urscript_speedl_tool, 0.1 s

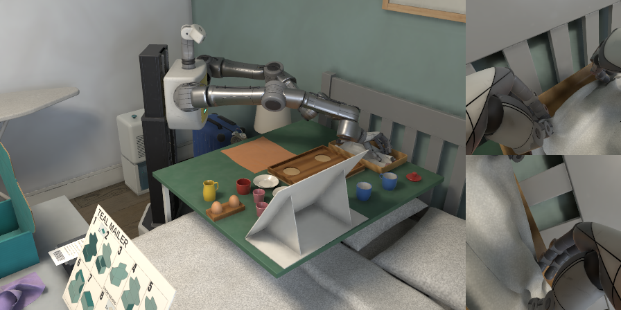R 645 945 1773, 56 80 -21, 65 -27 71, 35, tips 14 26 134, 25 76 136, 7 77 136, -11 77 132. L 546 929 1910, 24 92 -32, -94 13 -31, 0, tips 19 -52 131, 22 -65 136, 6 -58 134, -11 -56 132. Base. Camera 978, -1 47 88, 100 1 0

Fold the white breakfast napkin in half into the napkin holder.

speedl(in_tool([0.000, -0.014, -0.007, 0.00, 0.00, 0.00]), a=5) # right
rq_move(167) # right
set_thumb([0.000, 0.000, 0.000]) # right
set_index([0.000, 0.000, 0.000]) # right
set_middle([0.000, 0.000, 0.000]) # right
set_ring([0.000, 0.000, 0.000]) # right
speedl(in_tool([0.000, 0.000, 0.000, 0.00, 0.00, 0.00]), a=5) # left
rq_move(255) # left
set_thumb([0.000, 0.000, 0.000]) # left
set_index([0.000, 0.000, 0.000]) # left
set_middle([0.000, 0.000, 0.000]) # left
set_ring([0.000, 0.000, 0.000]) # left
set_base([0.000, 0.000, 0.00])
